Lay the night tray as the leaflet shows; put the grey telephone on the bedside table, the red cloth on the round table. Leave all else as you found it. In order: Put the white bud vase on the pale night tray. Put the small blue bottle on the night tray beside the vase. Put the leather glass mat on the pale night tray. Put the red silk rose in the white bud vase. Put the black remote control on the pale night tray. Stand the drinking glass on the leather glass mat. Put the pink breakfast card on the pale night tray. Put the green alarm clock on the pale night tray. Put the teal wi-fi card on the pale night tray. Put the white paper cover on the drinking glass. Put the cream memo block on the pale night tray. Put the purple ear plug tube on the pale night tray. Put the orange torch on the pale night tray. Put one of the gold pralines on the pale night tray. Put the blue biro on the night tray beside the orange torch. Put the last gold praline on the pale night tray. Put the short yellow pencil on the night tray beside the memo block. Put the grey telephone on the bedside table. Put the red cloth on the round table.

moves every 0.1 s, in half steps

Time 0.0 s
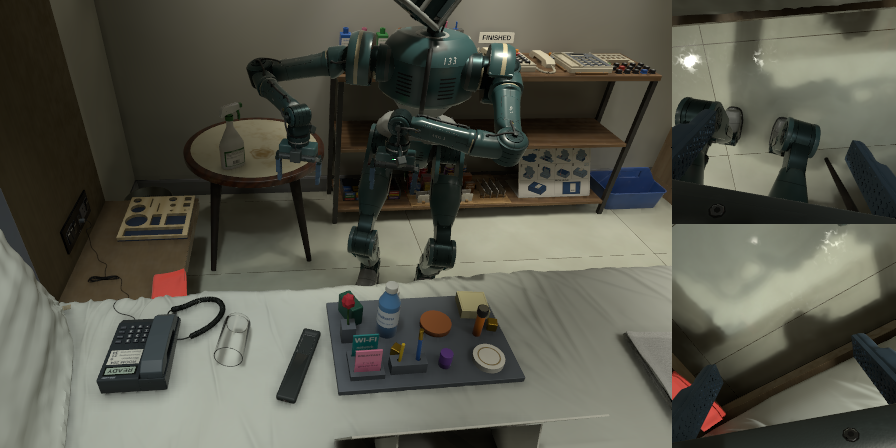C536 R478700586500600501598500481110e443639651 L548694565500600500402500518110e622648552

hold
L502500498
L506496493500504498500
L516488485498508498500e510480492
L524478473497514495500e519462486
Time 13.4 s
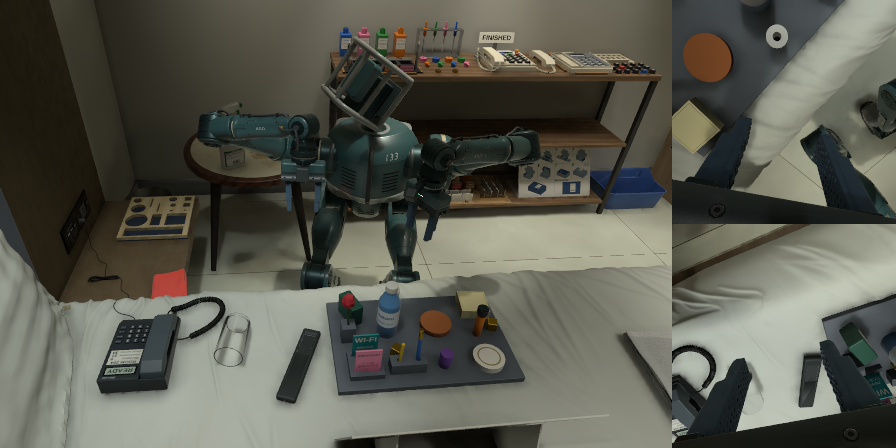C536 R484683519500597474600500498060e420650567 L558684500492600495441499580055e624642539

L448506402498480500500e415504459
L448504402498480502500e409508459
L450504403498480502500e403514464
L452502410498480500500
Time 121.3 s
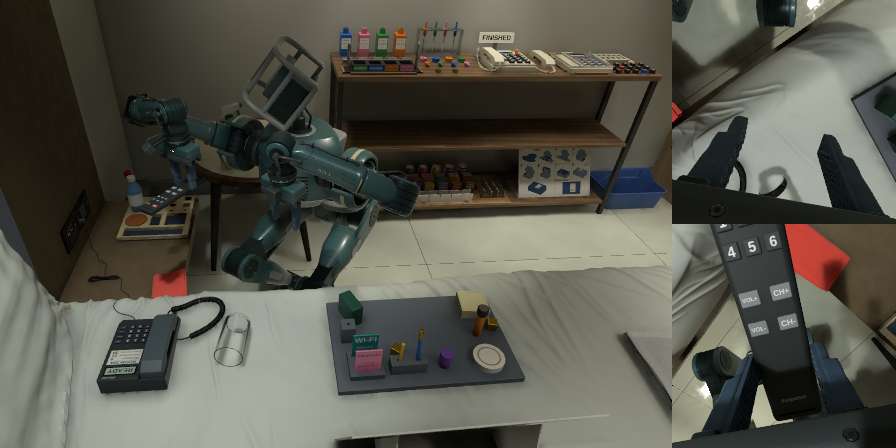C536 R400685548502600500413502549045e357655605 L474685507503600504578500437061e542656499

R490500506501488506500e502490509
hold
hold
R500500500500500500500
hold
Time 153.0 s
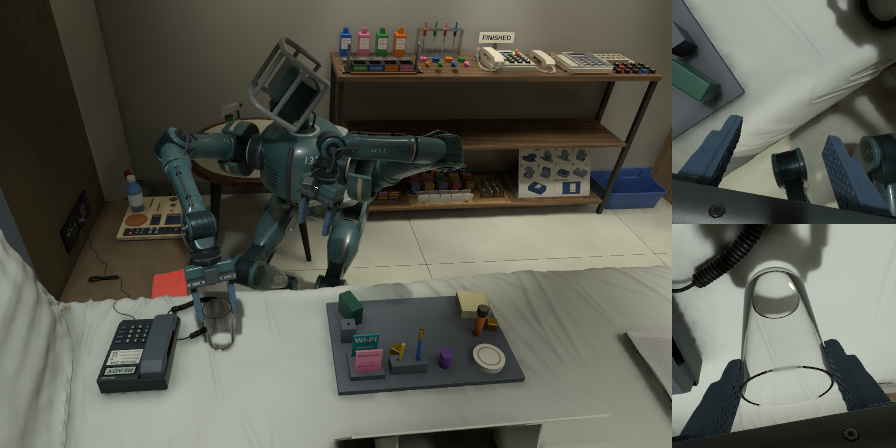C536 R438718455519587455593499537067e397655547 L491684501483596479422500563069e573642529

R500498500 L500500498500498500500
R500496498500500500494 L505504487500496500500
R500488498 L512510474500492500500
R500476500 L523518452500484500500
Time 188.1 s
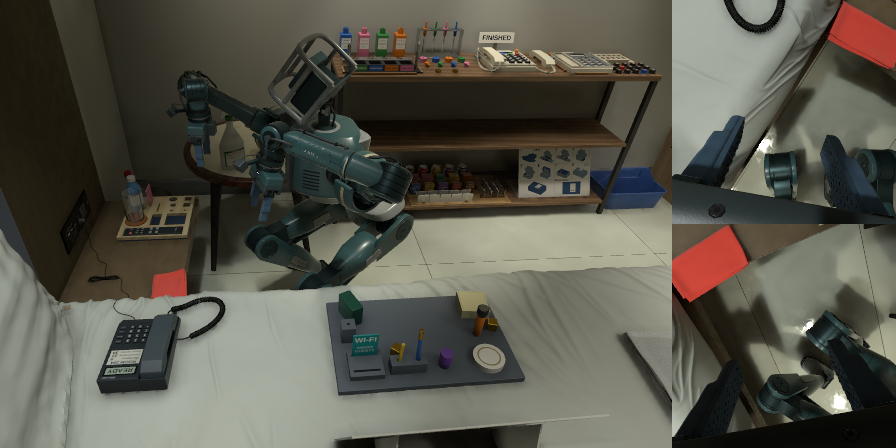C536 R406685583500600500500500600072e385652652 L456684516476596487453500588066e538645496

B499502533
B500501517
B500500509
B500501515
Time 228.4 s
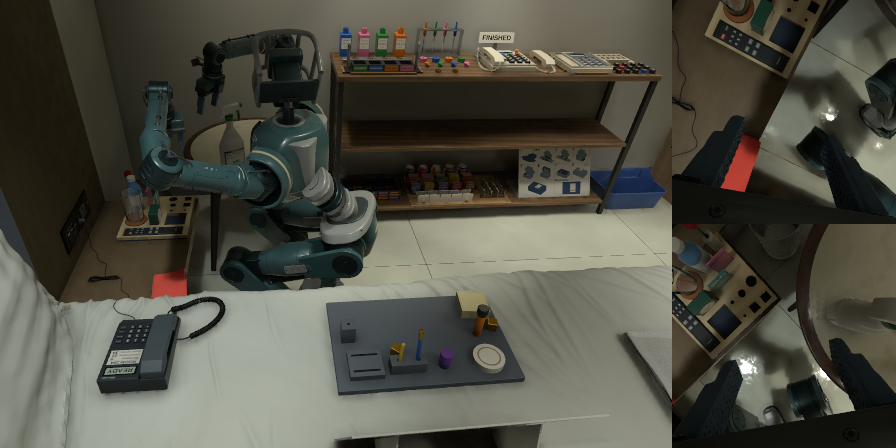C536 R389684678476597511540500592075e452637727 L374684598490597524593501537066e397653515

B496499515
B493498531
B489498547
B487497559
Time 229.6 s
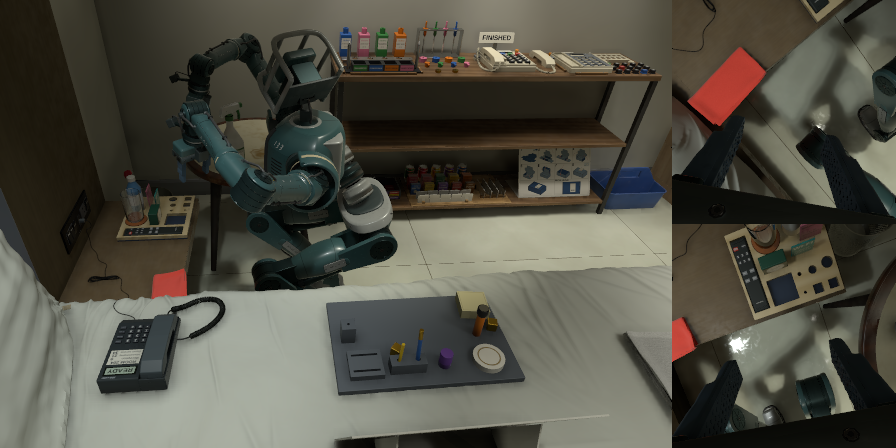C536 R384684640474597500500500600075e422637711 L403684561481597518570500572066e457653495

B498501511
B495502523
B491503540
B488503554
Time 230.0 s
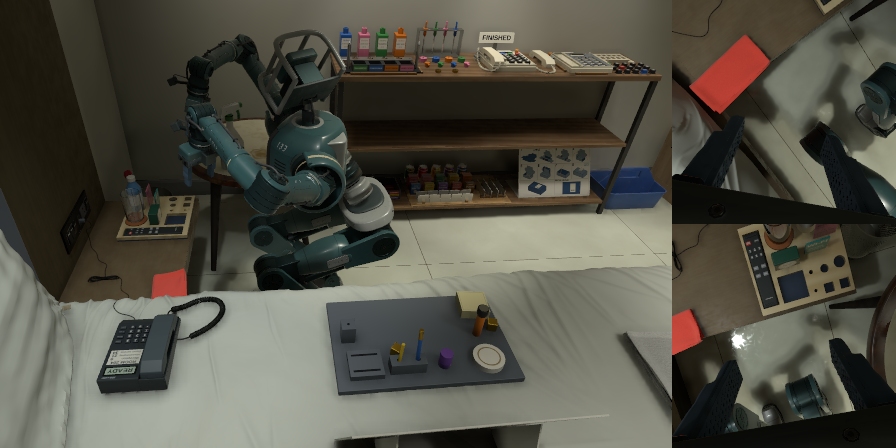C536 R384684635474597499495500600075e418637706 L407684557481597517566500575066e468653493

B486504564
B485504569
B484504570
B485504567
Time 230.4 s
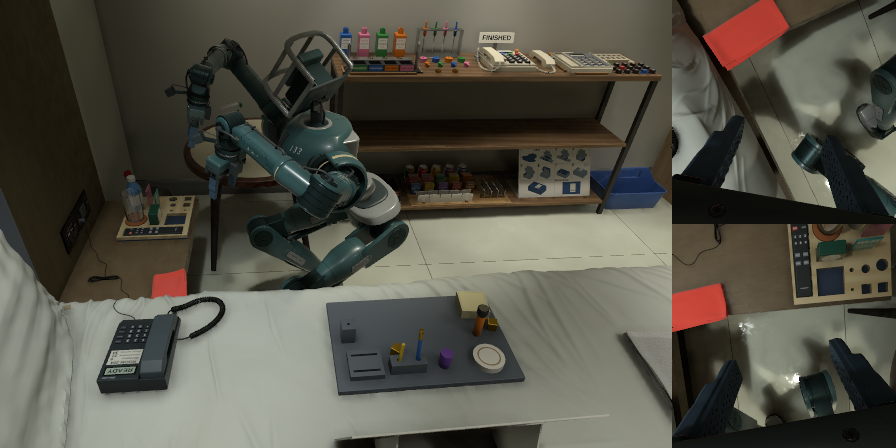C536 R390684612475597493473500596075e408637690 L429684540477597512549500587066e499653491

B487504559
B490503548
B492502534
B496501518
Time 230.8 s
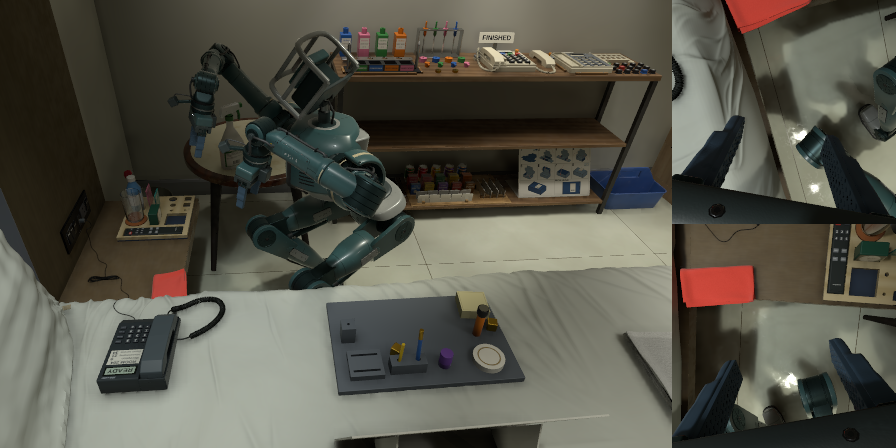C536 R397684597476597490460500591075e403637677 L446684532476597509535500594066e522653493

B498501509
B498502516
B495505532
L500500498502500500500 B492508548
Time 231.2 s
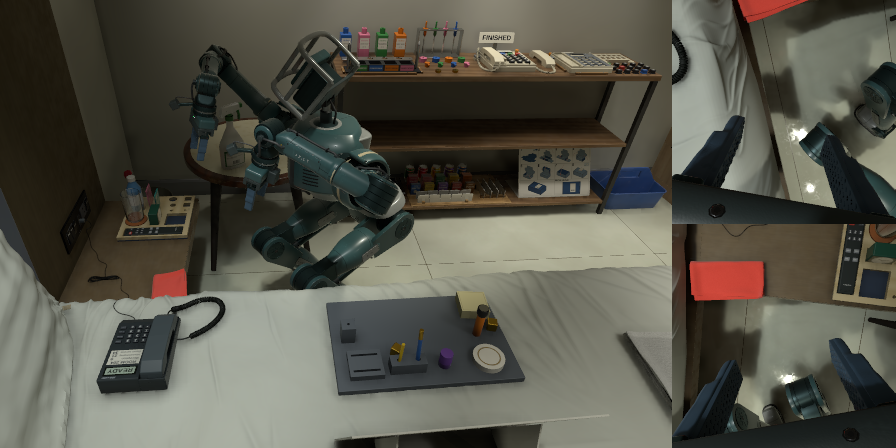C536 R399684591477597488454500589075e402637671 L452684529476597507530500595066e531653495

B490510560
B489511567
B489511570
B489511569
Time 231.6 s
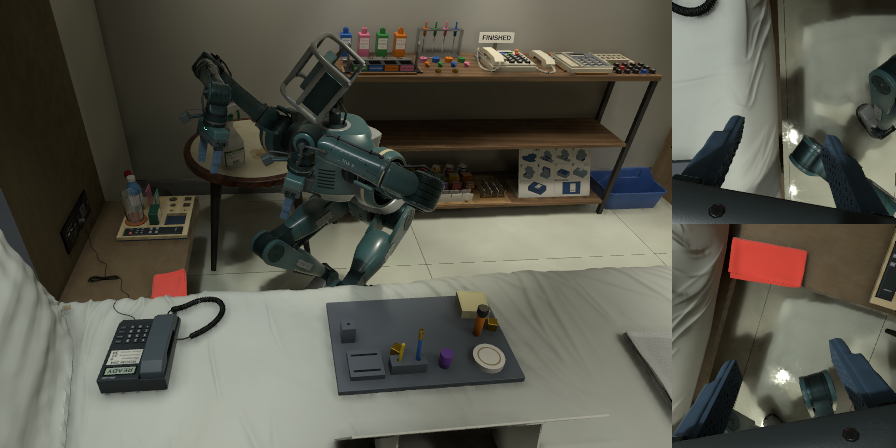C536 R413684571479597484438500579075e400637650 L476684520474597503511500599066e560653501

B490510563
B491509554
B493507540
B496504525
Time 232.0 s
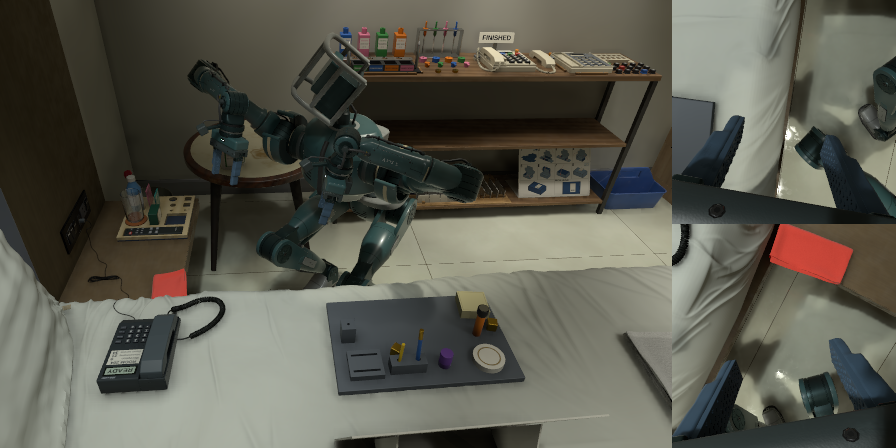C536 R427684556482597481426500568075e401637632 L498684517474597499495500600066e584653512

B499502511
B500502511
B499505524
B497509542
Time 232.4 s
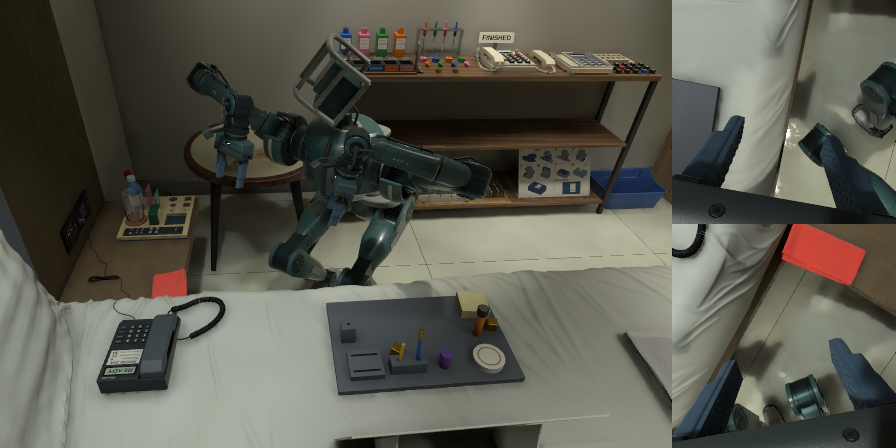C536 R430684553483597480424500565075e402637626 L502684516474597498491500600066e590653515

L502500500 B496513556
B496515565
B495516570
B495515571
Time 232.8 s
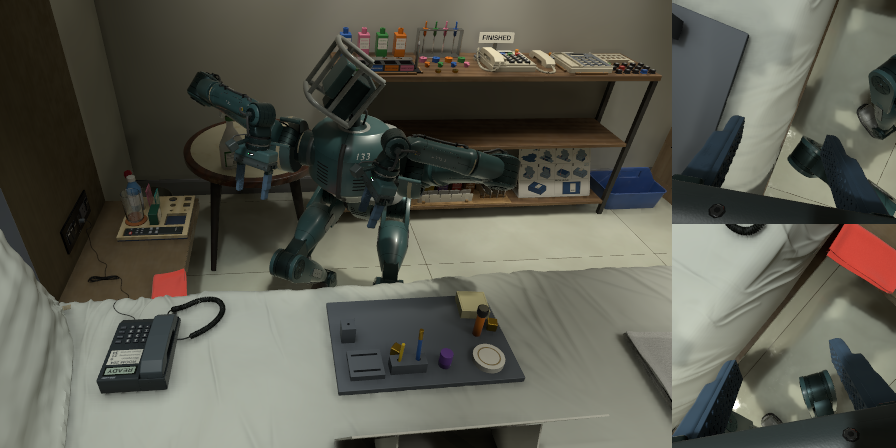C536 R451684536487597478413500549075e408637604 L529684514475597493472500596066e614653529

B495514567
B496513558
B497511546
B498507532
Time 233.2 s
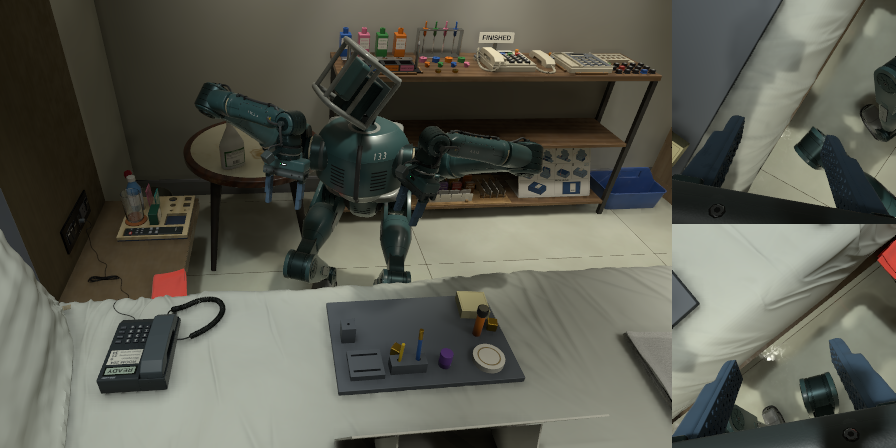C536 R470684525491597476406500534075e418637584 L551684517476597489457500590066e634653547

B499503517
B501502510
B502504517
B502507533
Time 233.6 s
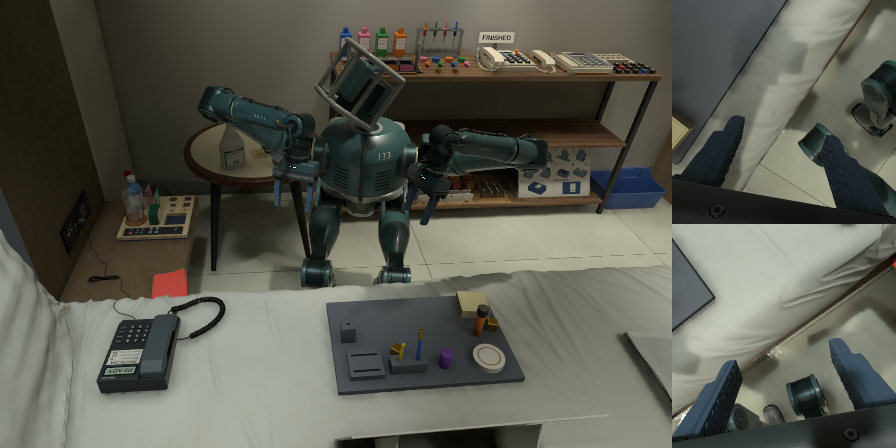C536 R478684522493597475404500528075e421637578 L559684518477597487451500587066e638653552

B502511550
B503514561
B504516568
B504516571
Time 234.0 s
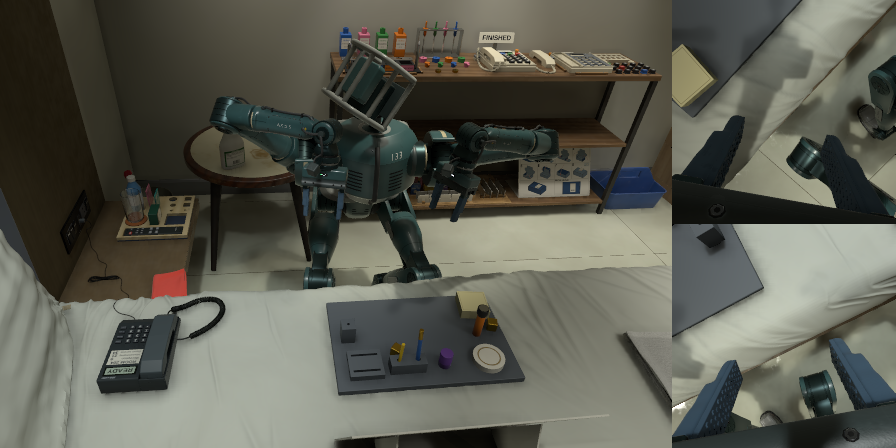C536 R500684513497597474401500511075e434637559 L581684523480597484437500577066e653653569

B503516569
B503514562
B503512552
B502509539
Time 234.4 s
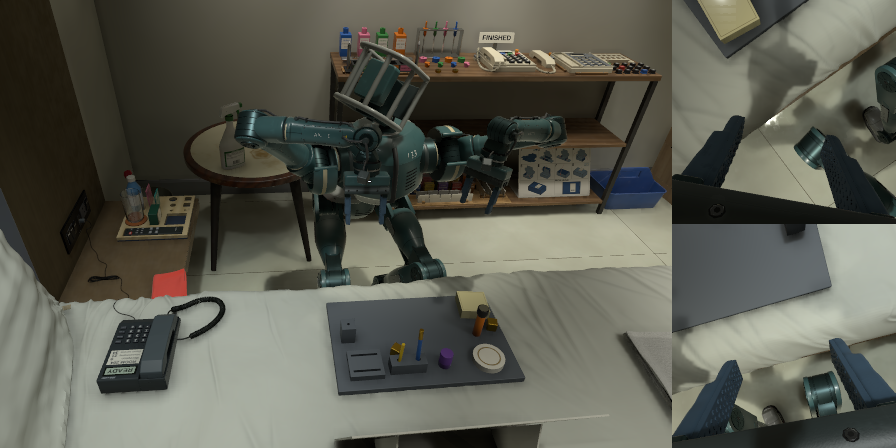C536 R526684507502597474400500492075e453637540 L604684532483597480423500564066e666653592

B501505523
hold
hold
hold
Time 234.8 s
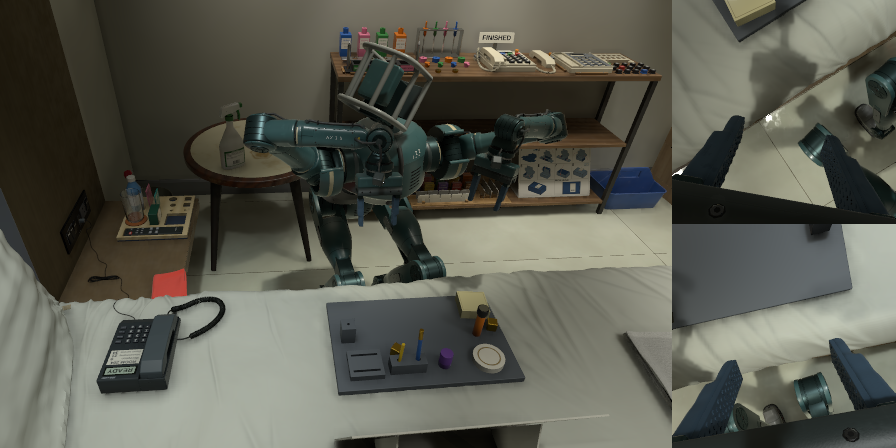C536 R532684507503597474401500488075e457637537 L608684535484597479421500561066e668653597

hold
hold
R511506496500500500508 L500500500500500500520
R526516491500502500500
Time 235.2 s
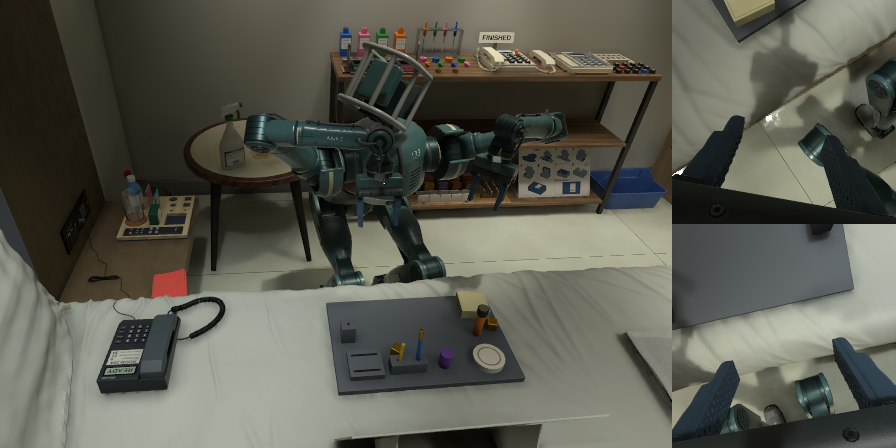C536 R533685506503597474401500488083e458637536 L608684535484597480421500561070e668653597

R546528486
R562538481500504500500
R575544476500504500500e576492470
R582548473500504500500e585496469
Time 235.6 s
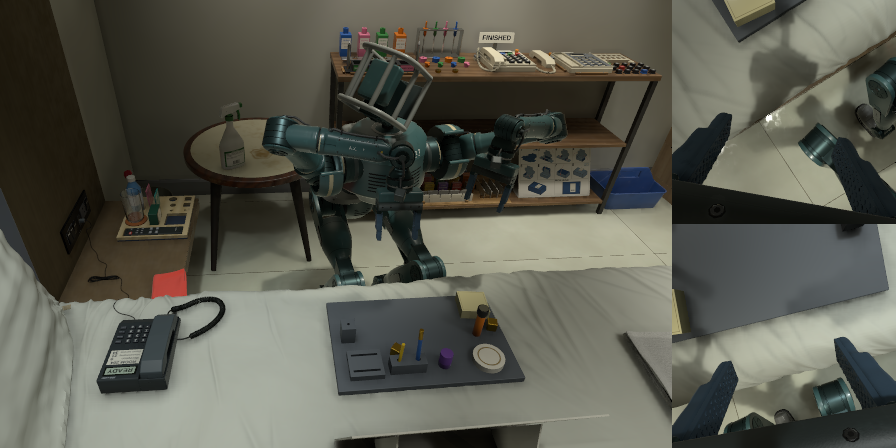C536 R547693502502597474400499491083e470635531 L608684535484597480421500561086e668653597

R586550472500504500500e589504468
R586552472498504498500e588512470
R586552472498504498500e588518474
R584552471500504498500e591524477
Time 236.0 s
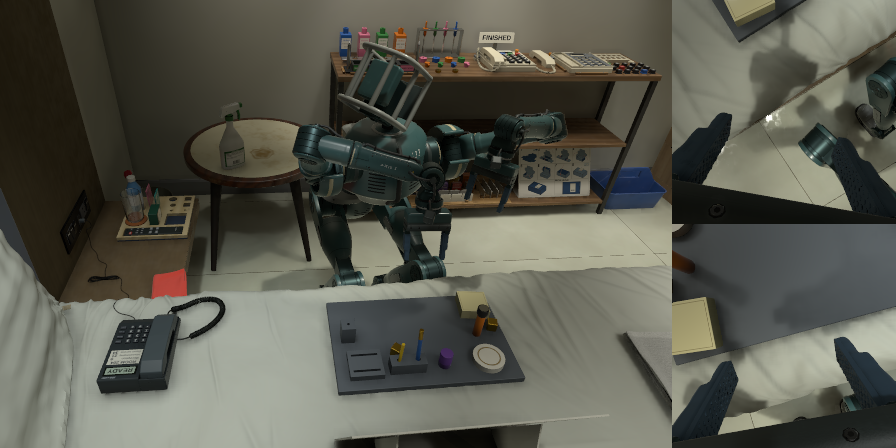C536 R563703497501597474400500494083e490637525 L608684535484597480421500561086e668653597

R586550472500504500500
R586550472498504500500
R586550472498504498500
R584550471498506498500
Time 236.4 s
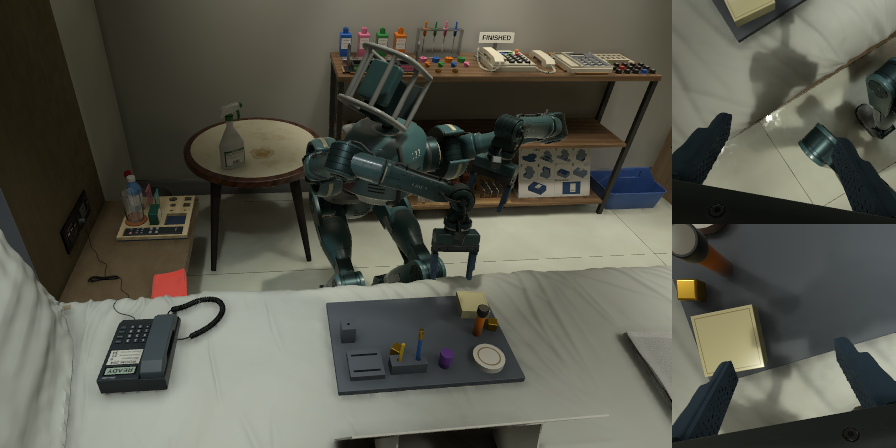C536 R584715490500597474400500498083e509645521 L608684535484597480421500561086e668653597

R579546474e586546500
R570540479500504500500e576542509
R551528483
R534520487
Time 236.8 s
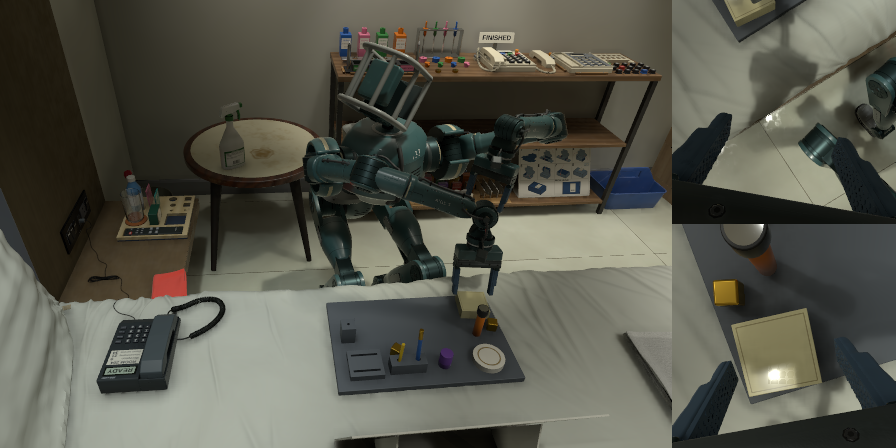C536 R597723486499597475400499501083e526655522 L608684535484597480421500561086e668653597

R516510493
R505502497
hold
hold
R501504506498502498500
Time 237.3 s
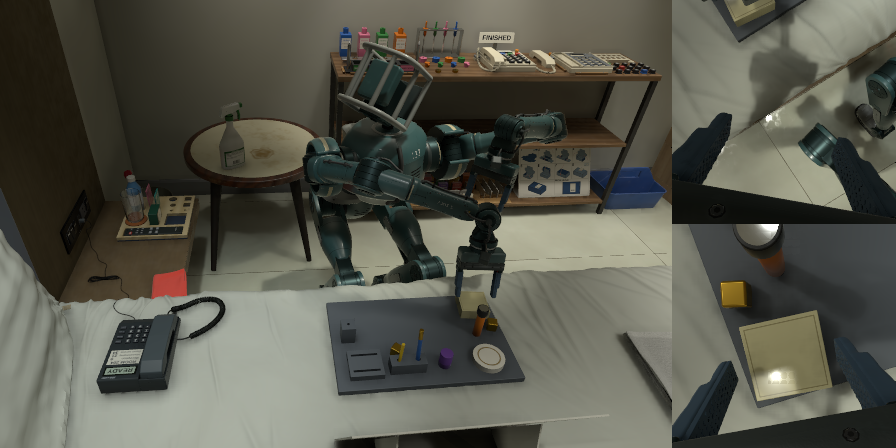C536 R598724486500597474400500500083e528657522 L608684535484597480421500561086e668653597

R500512510
R499522506500500498500
R500530500
R501530496
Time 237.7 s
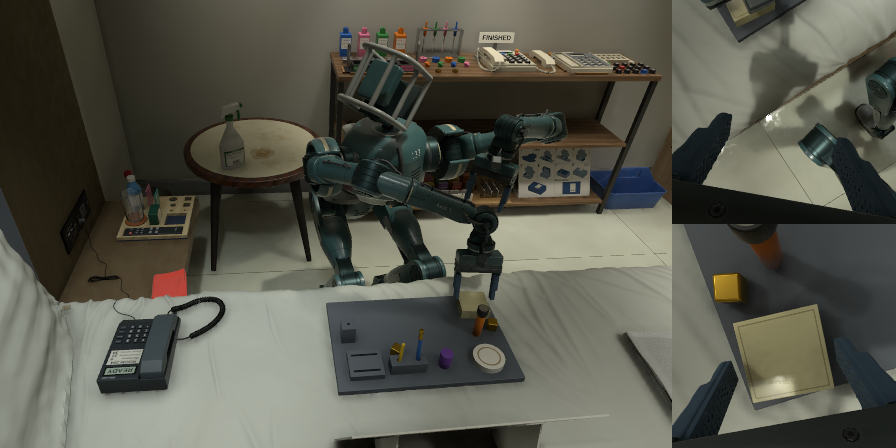C536 R598728487501597474400501501083e527658521 L608684535484597480421500561086e668653597

R501522496
R499516496
R500510498
R500506498
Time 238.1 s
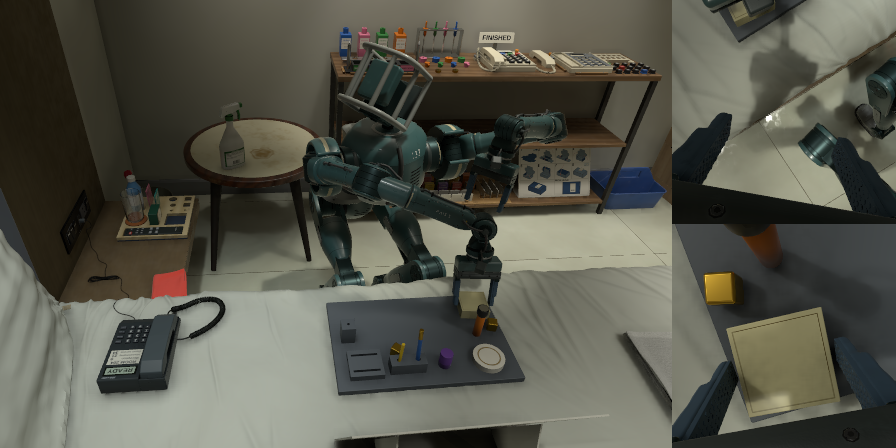C536 R598732486501597474400501501083e528660520 L608684535484597480421500561086e668653597

hold
R500500500
hold
R500500500500500500497
R500500500
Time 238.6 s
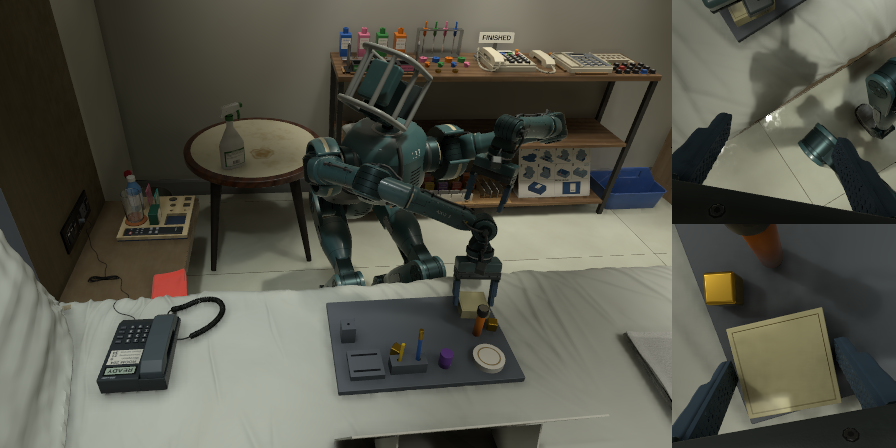C536 R598732486501597474400501501080e528660520 L608684535484597480421500561086e668653597

R500500500500500500497
hold
R500500500500500500497
hold
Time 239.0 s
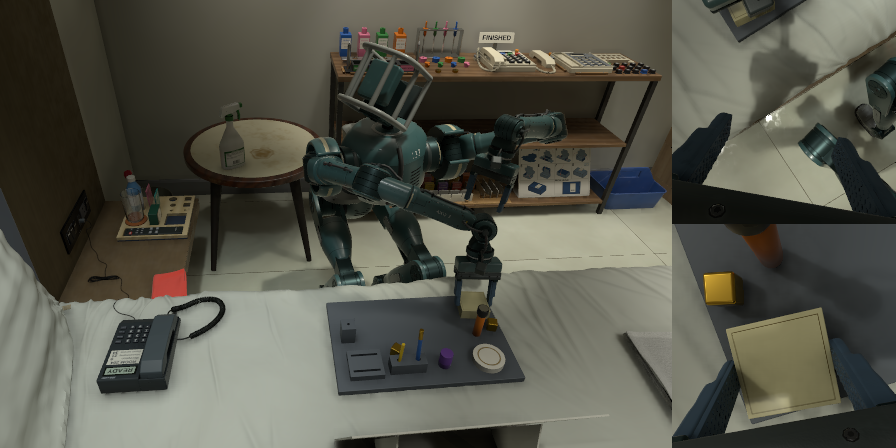C536 R598732486501597474400501501074e528660520 L608684535484597480421500561086e668653597

R500500500500500500497
hold
hold
R500500500500500500496
R500500500500500500508
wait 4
R500494500
R498488500
R493476503500498500500e491480504
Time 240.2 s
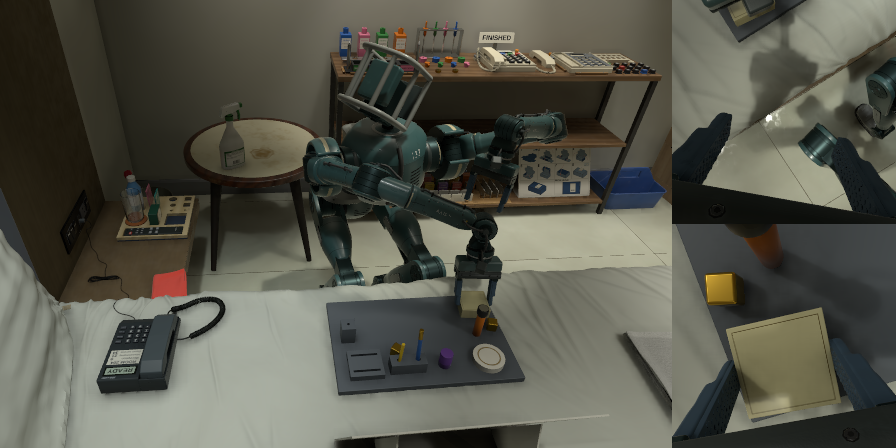C536 R598731486501597474400501501074e527660520 L608684535484597480421500561086e668653597

R487464505500496500500e483470504
R471450510500490500500e461460500
R453442516500484500500e437452496
R435436525500476500500e416446498
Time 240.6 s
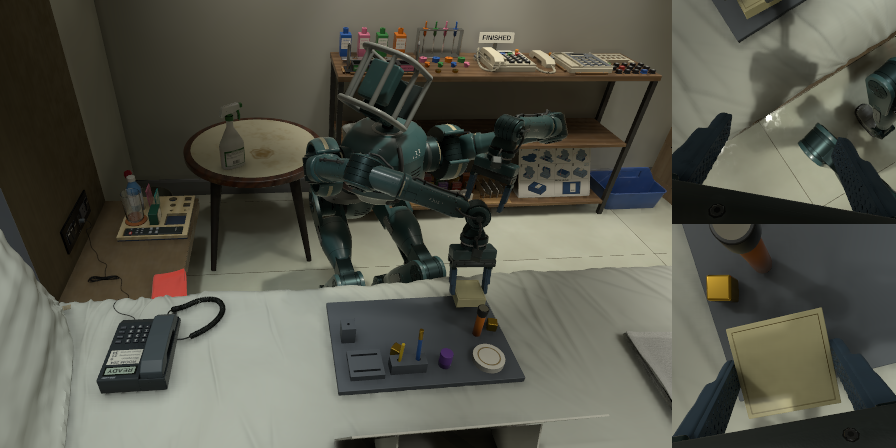C536 R592722488503597474400501494074e519652520 L608684535484597480421500561086e668653597

R422436528500472502500e402448501
R415438531502470502500e397456504
R413438532502468502500e394464507
R413438532502468502500e395472514
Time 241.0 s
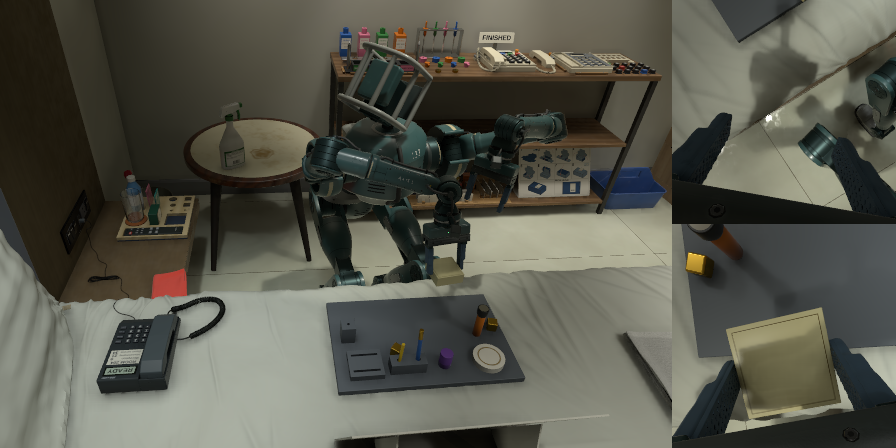C536 R575708494508597475404501472074e498642521 L608684535484597480421500561086e668653597

R413436532500470502500
R414438530500470502500
R414438530500468502500
R413438532502468502500e403502530
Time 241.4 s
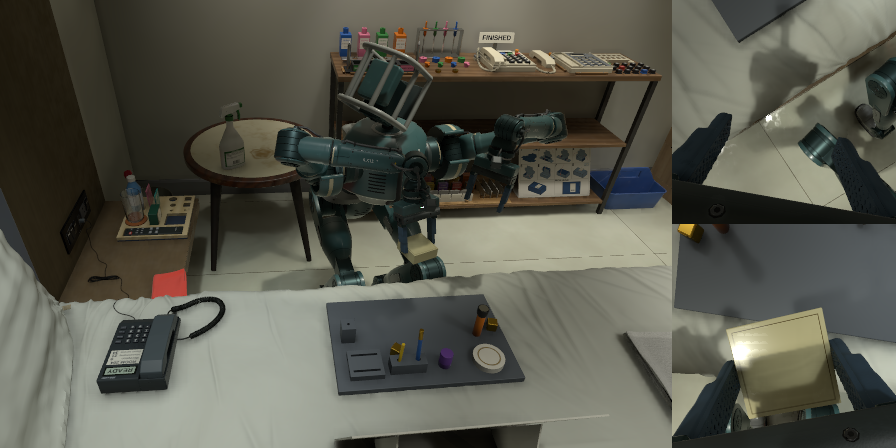C536 R556695501513596477413500451074e475640525 L608684535484597480421500561086e668653597

R415438533502470502500e409504533
R422442530502472500500e419510531
R429448525502474500500
R447462519500480502500
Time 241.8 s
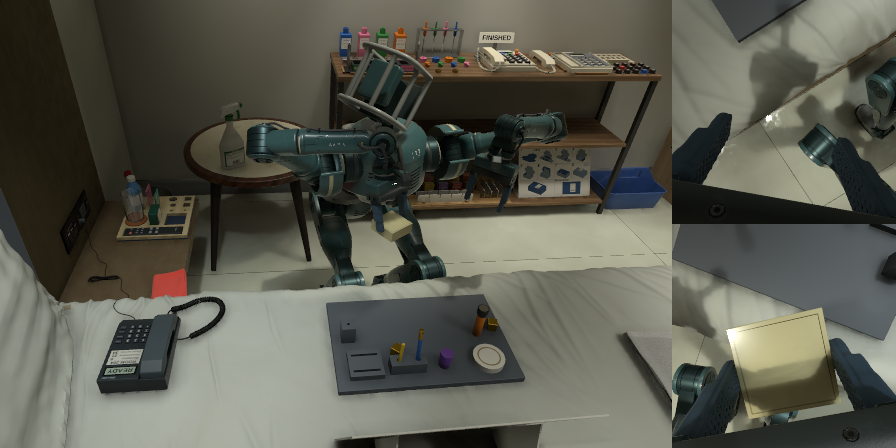C536 R540683507518597481425500434074e457642532 L608684535484597480421500561086e668653597

R466474513500488502500
R484488507502494500500
R494494501
R498500498500500500500
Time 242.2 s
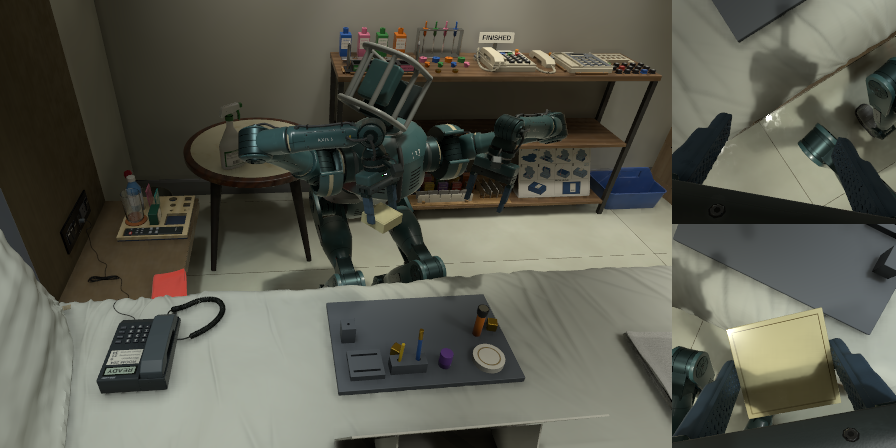C536 R535679509518597482429500429074e453643533 L608684535484597480421500561086e668653597

R500500500
B499499499
B496496489
B490490471
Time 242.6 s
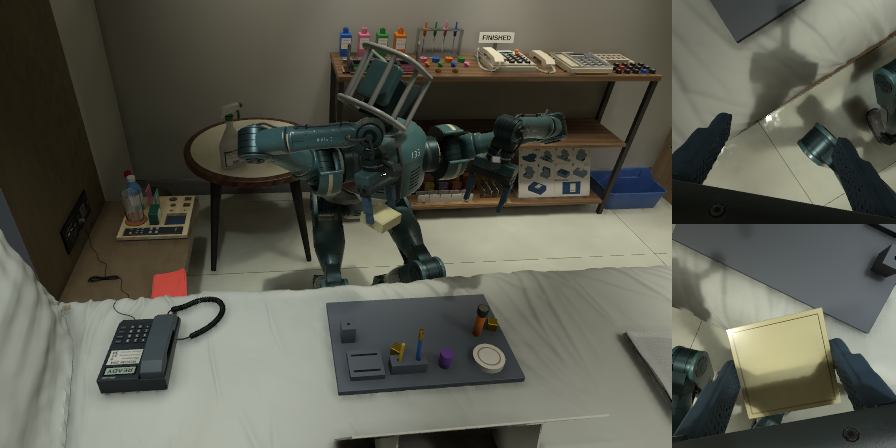C536 R533679509518597482428500430074e452643534 L607684534484597480422500562086e667653596

B483485454
B479481445
B480482446
B484485455
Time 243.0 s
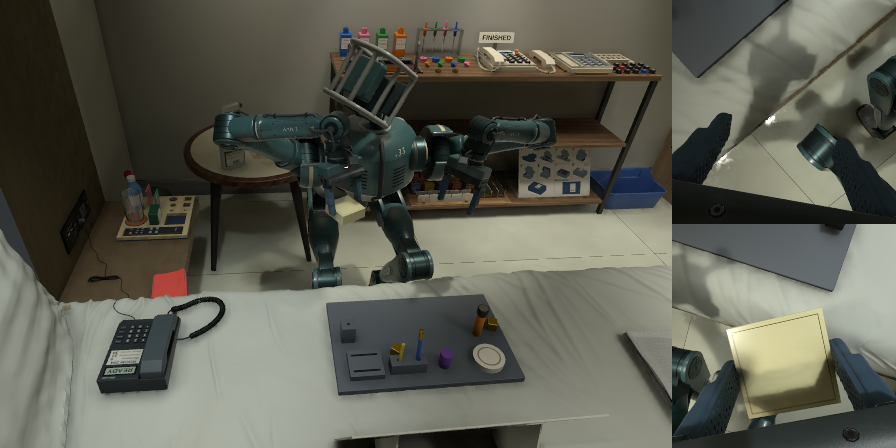C536 R509679517515597479419500442074e432643554 L585684532481597482432500573086e654653583

B490491472
B498495487
B506494484
B512487467
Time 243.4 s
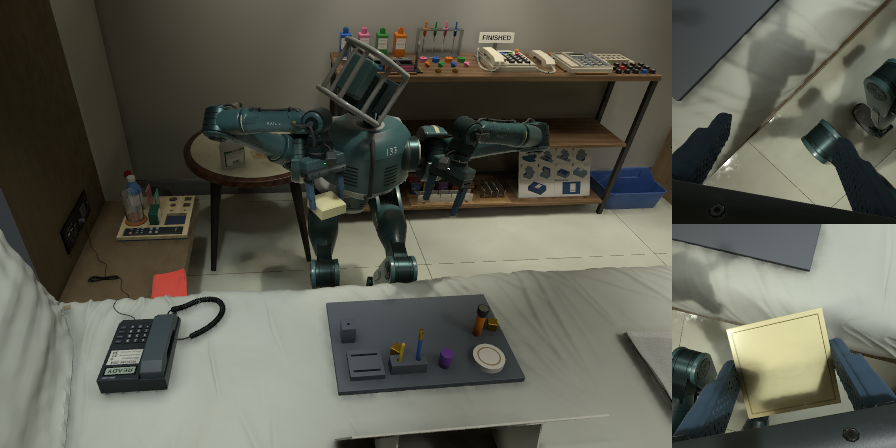C536 R499679520513597478415500447074e424643563 L576684530480597484437500577086e647653576

B515480450
B516477444
B515479448
B512484460
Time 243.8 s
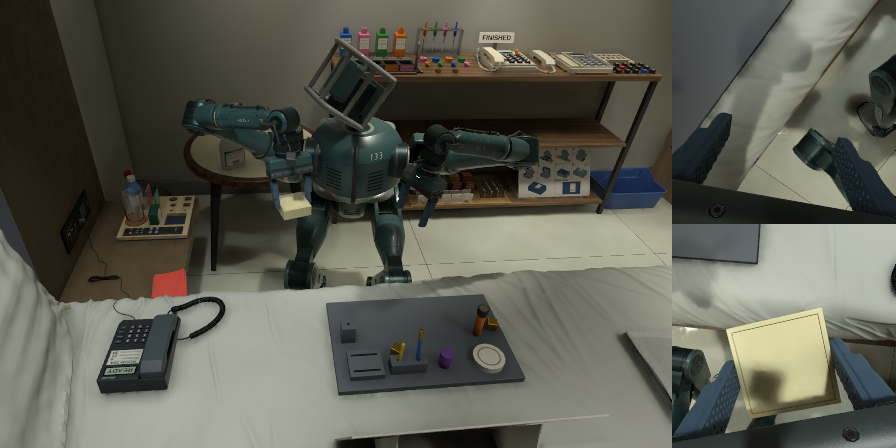C536 R475679519510597476408500461074e408643572 L552684517478597487449500586086e631653552

B506492479
hold
hold
hold
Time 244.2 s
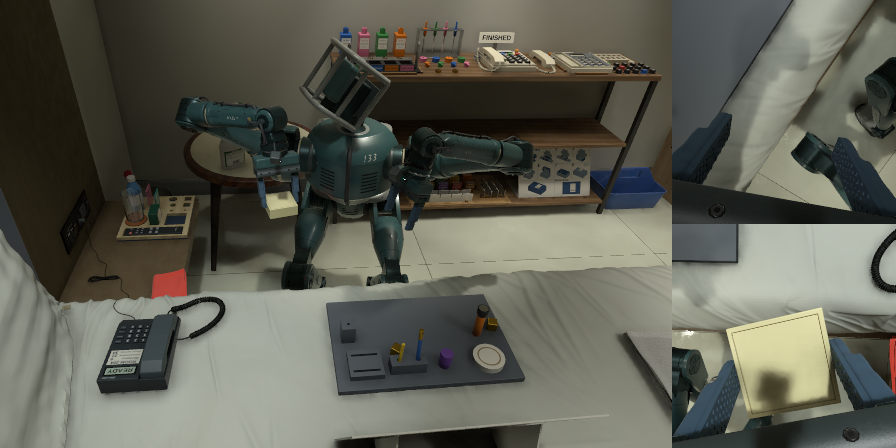C536 R469679520509597476407500464074e405643575 L547684514477597488452500588086e626653547

hold
L508504490500496500500
L518508475500490500500
L530516455500484500500
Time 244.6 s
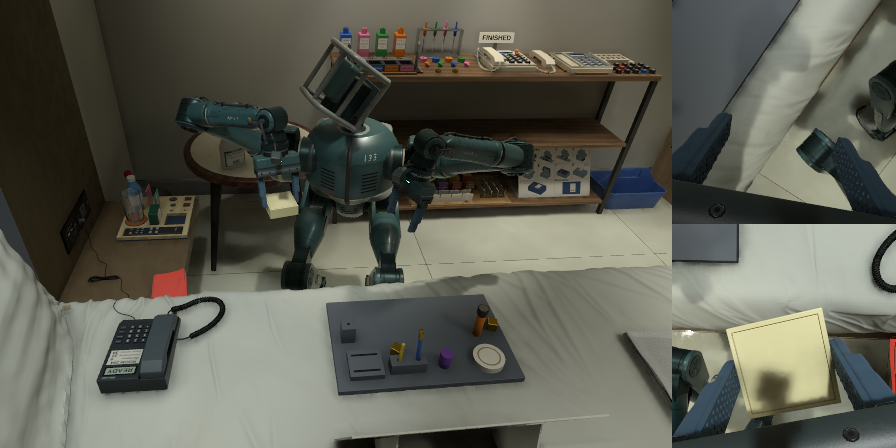C536 R470679520509597476407500464074e405643575 L549685512477597487449500586086e627654547

L542522440500478500500
L551526427500472500500
L556528420500470500500
L559528417498470500500e506514499
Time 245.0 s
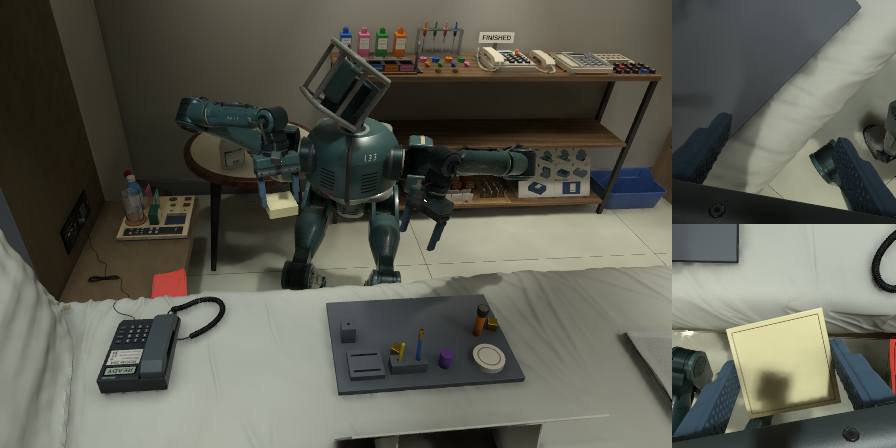C536 R469679520509597476407500464074e405643575 L557689499480597484436499577086e630659546

L560528415498468500500e503510497
L557528416498468500500e498510491
L557530416500468500500e493510486
L559528417498468500500
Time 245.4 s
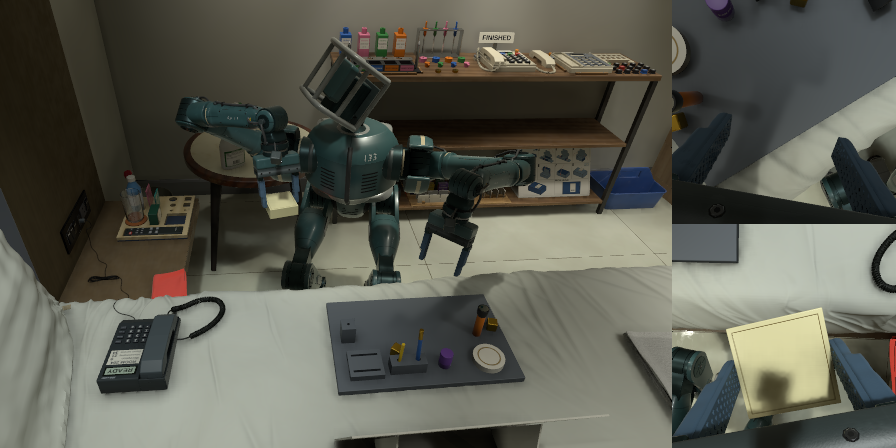C536 R469679520509597476407500464074e405643575 L570696482484597480420499560086e629661545

L559528417498468498500
L559528417498468500500
L557530416500470500500
L556534420500470500500
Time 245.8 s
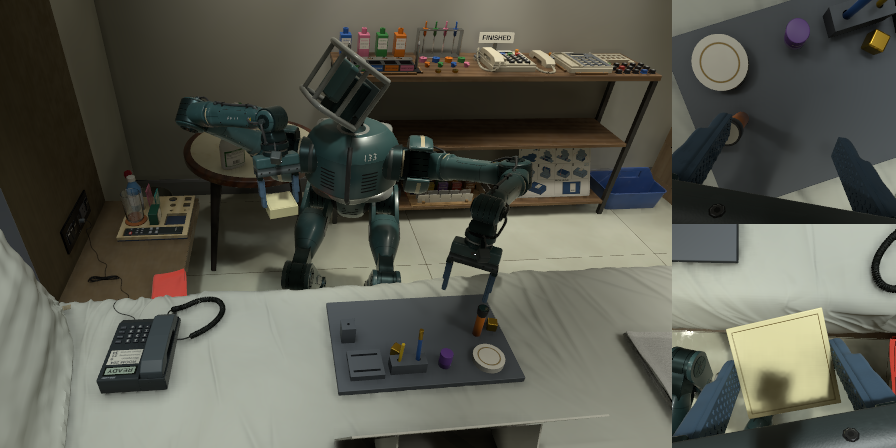C536 R469679520509597476407500464074e405643575 L585703462490597477407499537086e626664540

L551540425498470500500
L545552434498474500500e472516471
L539566443498480500500e475522474
L528572455498486500500
